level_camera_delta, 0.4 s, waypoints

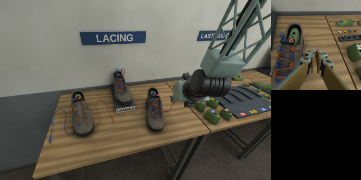R 244 441 557, 2 74 67, 100 -2 -2, 5. Camera 585, 2 56 83, 100 -3 0

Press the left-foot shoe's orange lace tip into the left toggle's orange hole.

R470451513553501500495
